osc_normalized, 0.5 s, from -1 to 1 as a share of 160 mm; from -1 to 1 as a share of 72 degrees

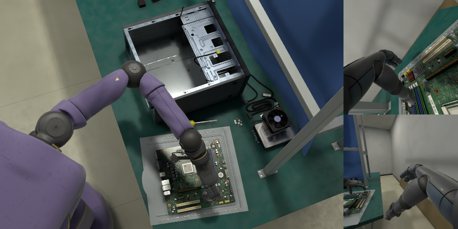R 470 -92 259, 21 76 -61, 92 6 39, 83, tips 17 -11 104, 26 92 107, 7 92 107. L 600 366 76, 33 9 -94, -71 69 -18, 83, tips 17 11 104, 26 -92 107, 7 -92 107. Camera 563 15 1400, -13 37 -92, 91 42 3

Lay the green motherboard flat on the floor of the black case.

[0.000, 0.000, 0.000, 0.000, 0.000, 0.000, -1.00, 0.000, 0.000, 0.000, 0.000, 0.000, 0.000, 0.000, 0.000, 0.000, -0.113, -0.131, -0.051, -0.018, 0.172, -0.075, -1.00, 0.000, 0.000, 0.000, 0.000, 0.000, 0.000, 0.000, 0.000, 0.000]
